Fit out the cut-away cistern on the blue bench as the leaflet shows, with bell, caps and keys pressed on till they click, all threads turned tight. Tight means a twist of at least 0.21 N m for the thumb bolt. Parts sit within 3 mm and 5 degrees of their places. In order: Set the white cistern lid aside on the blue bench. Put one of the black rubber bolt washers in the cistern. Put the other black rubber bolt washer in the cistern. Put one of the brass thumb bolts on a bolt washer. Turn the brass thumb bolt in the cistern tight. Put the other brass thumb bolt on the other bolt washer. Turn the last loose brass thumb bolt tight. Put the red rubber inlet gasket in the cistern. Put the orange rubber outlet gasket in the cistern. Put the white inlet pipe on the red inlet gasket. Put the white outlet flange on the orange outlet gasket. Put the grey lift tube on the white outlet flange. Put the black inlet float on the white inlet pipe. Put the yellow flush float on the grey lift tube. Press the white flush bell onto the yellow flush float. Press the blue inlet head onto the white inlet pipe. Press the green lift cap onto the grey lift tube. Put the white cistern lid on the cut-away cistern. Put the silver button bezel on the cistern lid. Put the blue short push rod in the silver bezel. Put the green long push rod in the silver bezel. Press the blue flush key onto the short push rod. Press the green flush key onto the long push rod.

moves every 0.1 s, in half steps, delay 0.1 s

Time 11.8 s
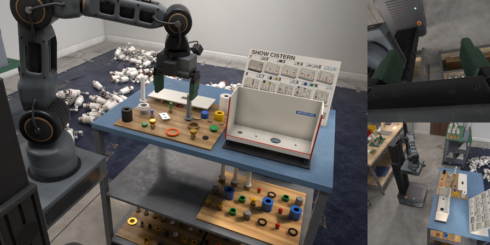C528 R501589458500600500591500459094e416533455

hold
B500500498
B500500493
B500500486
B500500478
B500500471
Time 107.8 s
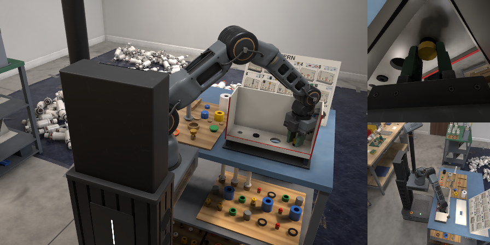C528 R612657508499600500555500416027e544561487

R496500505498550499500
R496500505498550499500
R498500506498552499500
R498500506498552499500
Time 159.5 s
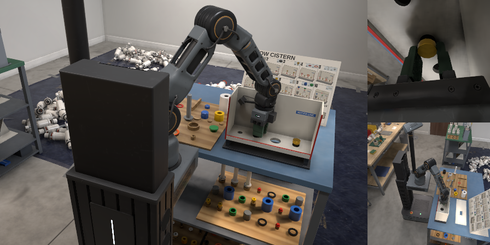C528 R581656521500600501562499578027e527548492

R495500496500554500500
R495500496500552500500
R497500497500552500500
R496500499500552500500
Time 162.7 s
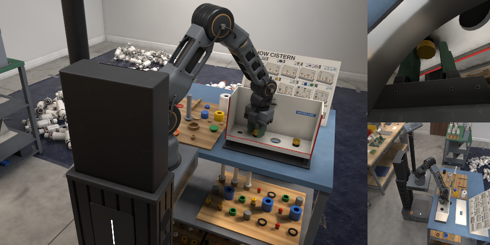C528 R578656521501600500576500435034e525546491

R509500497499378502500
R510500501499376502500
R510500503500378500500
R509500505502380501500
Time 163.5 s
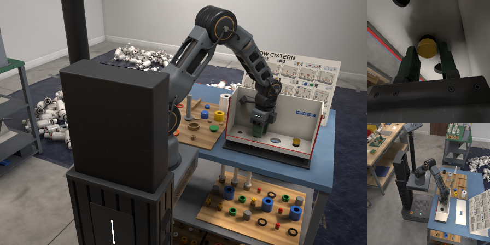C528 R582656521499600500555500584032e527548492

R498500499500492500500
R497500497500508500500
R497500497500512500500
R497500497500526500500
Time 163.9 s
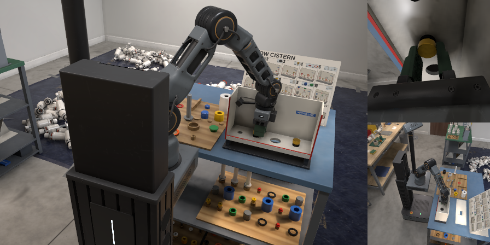C528 R582656522499600500540500592027e527548492

R495500494500542500500
R495500494500552500500
R495500496500552500500
R495500496500552500500
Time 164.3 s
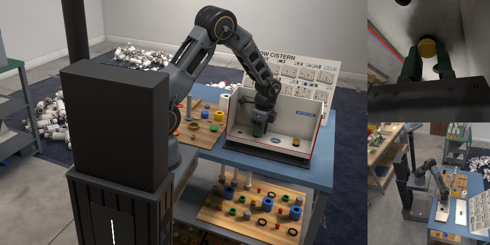C528 R581656521500600501562500579027e527548492

R495500496500552500500
R495500496500552500500
R495500496500552500500
R494500498500552500500
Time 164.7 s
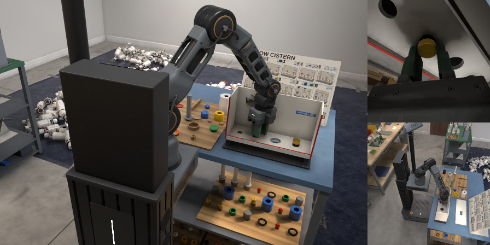C528 R581656521500600501586500551027e527547491

R496500499499552502500
R496500499499554502500
R496500499500554500500
R496500501500554500500
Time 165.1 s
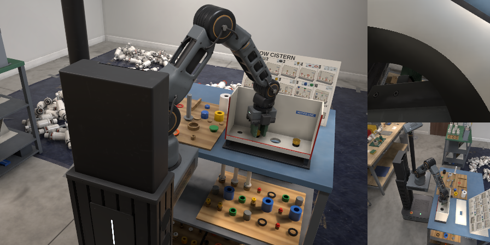C528 R580656520500600501599500517027e526547491

R496500501500554500500
R498500501500554500500
R498500501500554500500
R498500501500554500500
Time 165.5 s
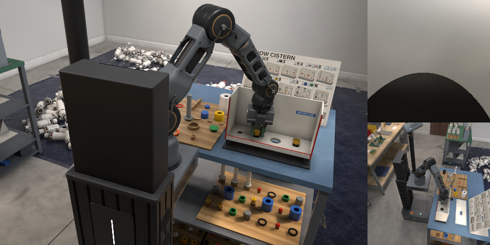C528 R579656520500600501598500480027e526547491

R498500501500552500500
R499500502500554500500
R499500502500554500500
R499500502500554500500
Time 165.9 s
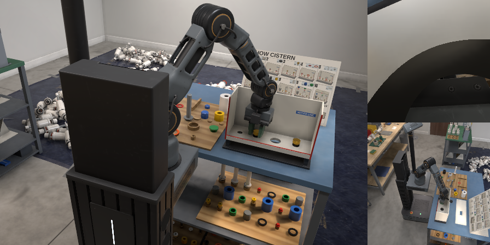C528 R578656521500600501584500446028e525546491

R499500502500550500500
R502500501500532500500
hold
hold
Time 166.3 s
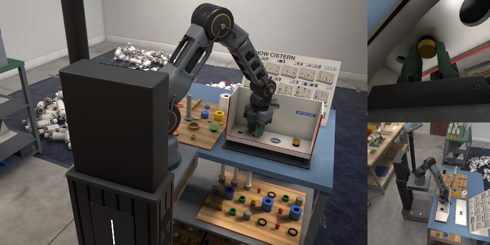C528 R577656521500600501564501423027e525546491

R500500500500500500500
hold
hold
hold
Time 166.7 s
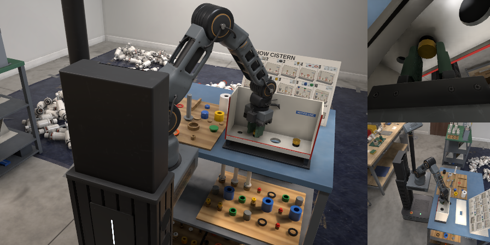C528 R577656521500600501563501423026e525546491

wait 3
R500500500
R500500500500500500510
hold
hold
R500486500
R500464500
R500432500
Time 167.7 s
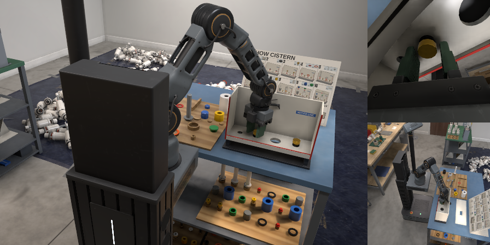C528 R577656521500600501563501423036e524546491

R500408500
R500394500
R500390500498500499500
R493388504
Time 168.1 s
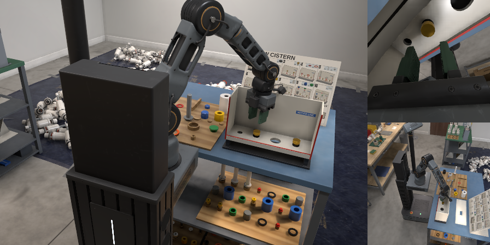C528 R577638521500600501563501423036e516540486

R482394511
R461410526500492500500
R436434541500482500500
R418462553500476500500
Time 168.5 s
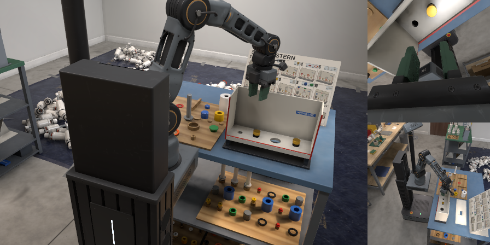C528 R573616524501600500565500424036e505536481

R408482558499474502500
R405496560499474502500
R405502562500474500500
R406506564500474500500
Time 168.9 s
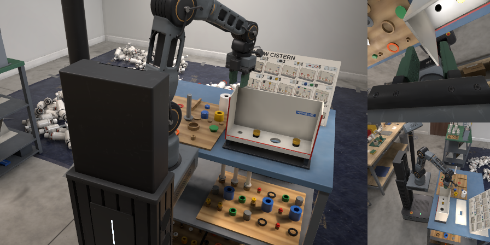C528 R555611535501600500577500437036e496534479

R409512567499474502518
R416522571499476502500
R423534577500476500500
R433544580502476501500
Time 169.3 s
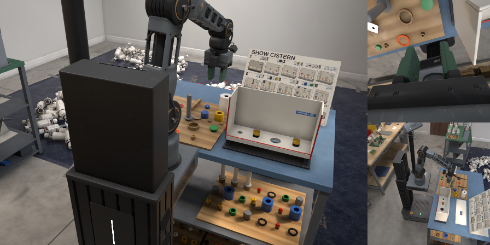C528 R536613549501600499588499452036e493534481

R442554583501478502500
R450560583499480502500
R454562585500480500500
R454564585502478501500
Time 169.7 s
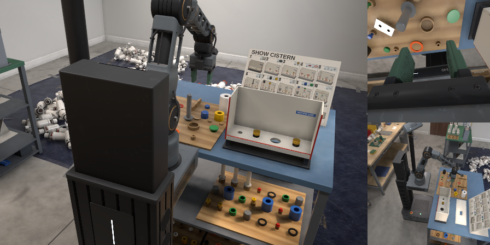C528 R523623566501600499594499466054e496537494

R455564583502478501500
R457566583502480501500
R456566585502480501500
R454568585500480500500
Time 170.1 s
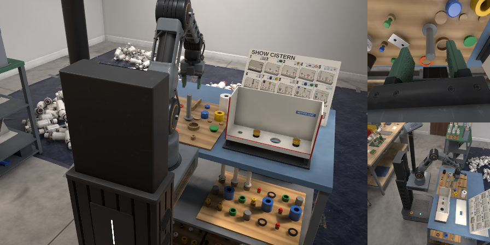C528 R514636583501600499598499481054e496545510

R454568585500478500500
R460578574502480501500
R470590558502486501500
R481586536502492501500
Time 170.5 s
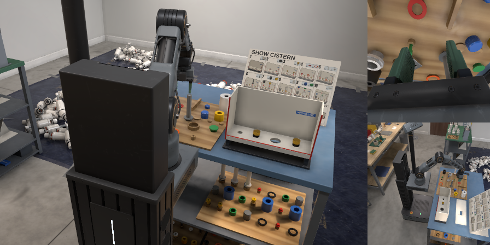C528 R505650599501600499600499495054e494558526

R491572518
R498544506
R500522500
hold
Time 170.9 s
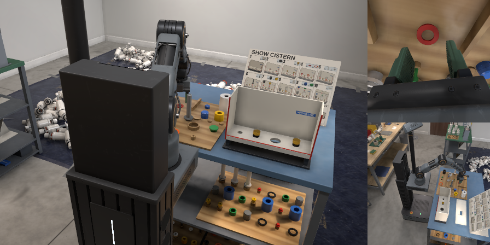C528 R502664604501600499600499499054e494567534

hold
hold
R502508501
R502518501499498502500
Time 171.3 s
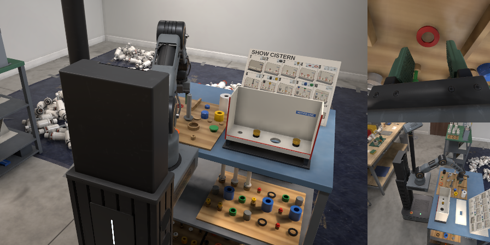C528 R502665604501600500600499499054e494567534

R502524501
R502524501
R500520500
R500518500
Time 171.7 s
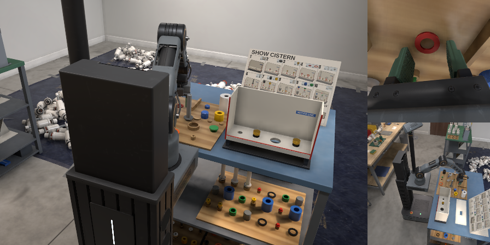C528 R502670604500600500600500500054e494569536

R500512500
hold
R500502500500500500463
hold
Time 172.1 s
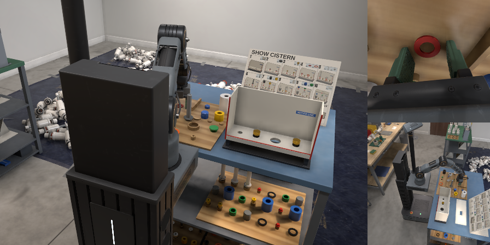C528 R502671604500600500600500500054e494571536

hold
hold
hold
hold
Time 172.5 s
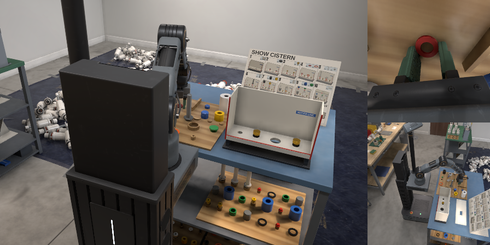C528 R502671604500600500600500500028e494571536

hold
hold
hold
R500502500500500500497
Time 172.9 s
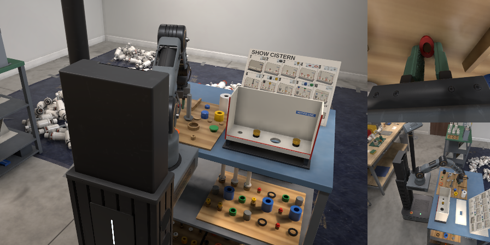C528 R502671604500600500600500500020e494571536

hold
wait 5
R500478500
R501452498
R503420497
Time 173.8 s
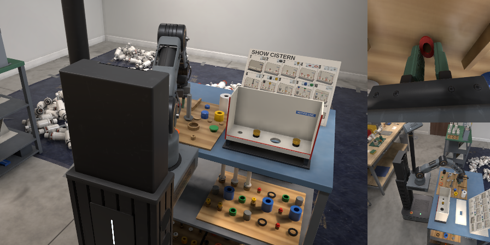C528 R502669604500600500600500500020e494570536

R505404491
R514400475500492500500
R522410452500482500500
R532422432500474500500
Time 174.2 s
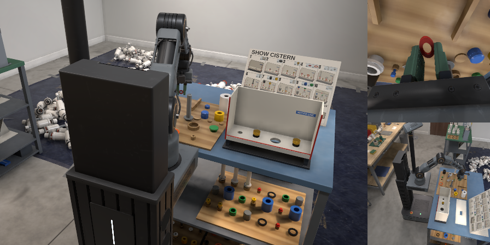C528 R504649600500600500600500504020e494560528

R538432421498472499500
R541438416498470499500
R542438414498468499500
R542440414498468501500
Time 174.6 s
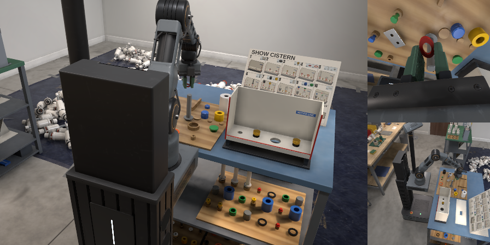C528 R512635584500600501597500524020e496546513

R541440416498468501500
R543440417500470500500
R544440415500468500500
R550446417498468499500
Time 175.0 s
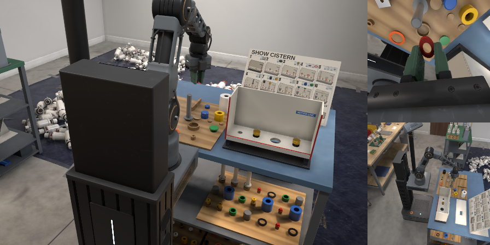C528 R521622567500600501589500545020e495538496

R558452417498466499500
R567464422498466499500
R575474428498464499500
R586486434498462499500
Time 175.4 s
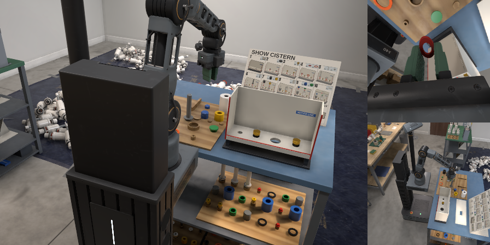C528 R533613550500600500576500565020e493534482

R591494437498462499500
R593500440498462499500
R592506442500462500500
R582518449500464500500
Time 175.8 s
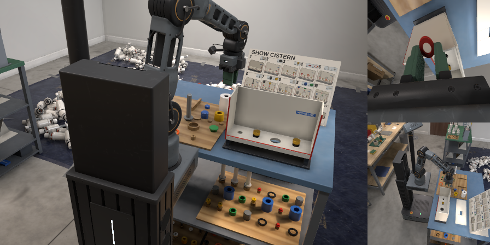C528 R552612537499600500556500583020e496534480

R569532458501466498500
R553550470499478498500
R538564478498490499500
R522572488
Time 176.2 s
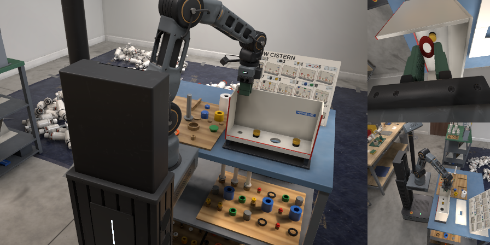C528 R565620529500600500539500592020e502535482

R512576493
R503578497
R500580500
R500580500
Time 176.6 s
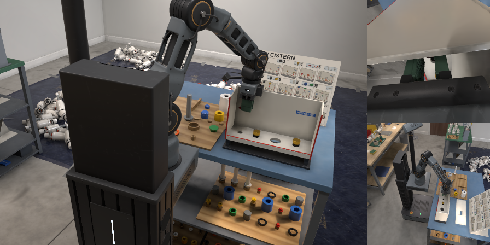C528 R567636528499600500538501593020e509538486

R500576500
R500566500
R500552500
R500528500
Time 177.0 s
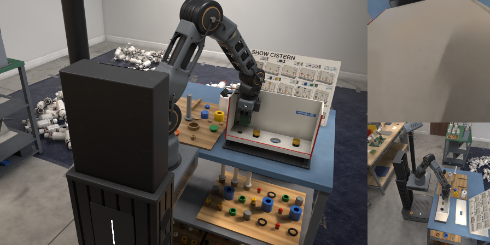C528 R567651528499600499538501592020e516542491

hold
R500500500
hold
R500502500
R498510499
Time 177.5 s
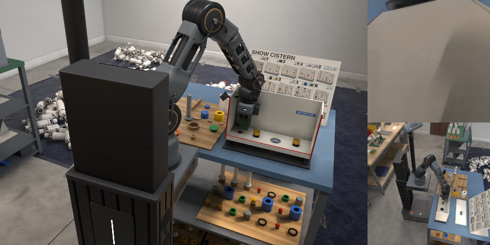C528 R567653528500600500538500592020e518543493

R498522501
R499526502
R500522500
R500516500501500498500
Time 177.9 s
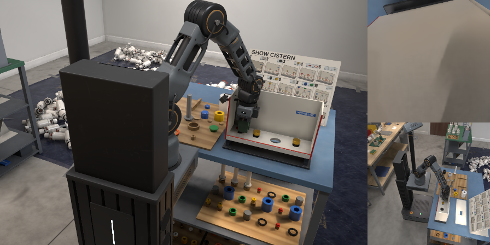C528 R567657528500600500538501592020e520545494

R500514500501500498526
hold
hold
R500500500
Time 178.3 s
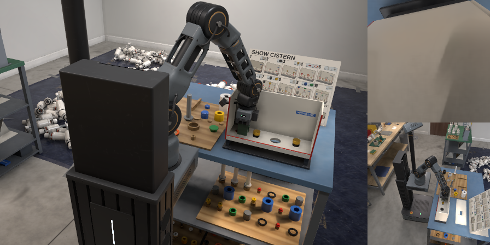C528 R567660528500600500538500592020e521546495

hold
hold
hold
hold
